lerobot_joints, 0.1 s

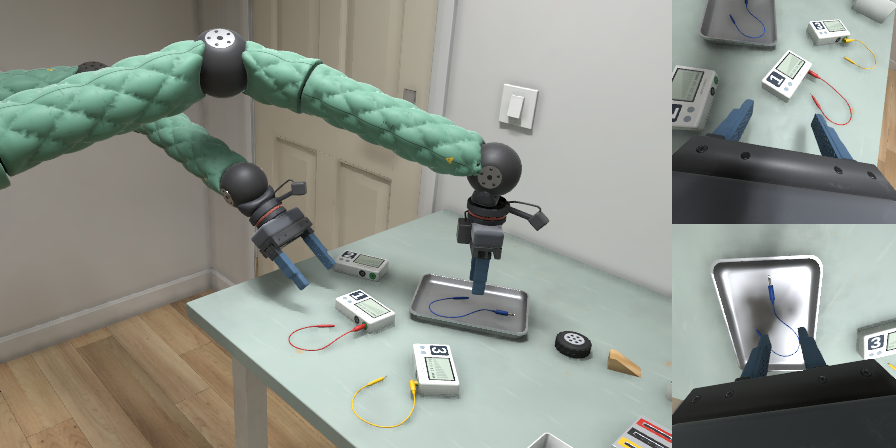R joints 108 11 113 68 -116 -73 -15, 772 -834 74, 1 0 -100, -84 -54 -1, 38. L joints 94 -15 -102 80 -105 30 -153, 620 -586 59, 12 -76 -64, -99 -16 0, 81. Torso joints 526. Camera -114 -1221 592, 71 57 -41, 64 -77 3
{"right_j1.pos": 107.5, "right_j2.pos": 11.1, "right_j3.pos": 112.8, "right_j4.pos": 68.0, "right_j5.pos": -115.7, "right_j6.pos": -73.0, "right_j7.pos": -14.7, "right_grip.pos": 35, "left_j1.pos": 93.9, "left_j2.pos": -15.0, "left_j3.pos": -102.0, "left_j4.pos": 80.1, "left_j5.pos": -105.4, "left_j6.pos": 30.0, "left_j7.pos": -153.2, "left_grip.pos": 74, "t1.pos": 526.1}

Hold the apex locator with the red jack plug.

{"right_j1.pos": 110.2, "right_j2.pos": 7.5, "right_j3.pos": 114.2, "right_j4.pos": 76.6, "right_j5.pos": -116.6, "right_j6.pos": -70.0, "right_j7.pos": -27.3, "right_grip.pos": 42, "left_j1.pos": 93.9, "left_j2.pos": -15.1, "left_j3.pos": -102.0, "left_j4.pos": 80.0, "left_j5.pos": -105.3, "left_j6.pos": 30.0, "left_j7.pos": -153.3, "left_grip.pos": 74, "t1.pos": 525.6}
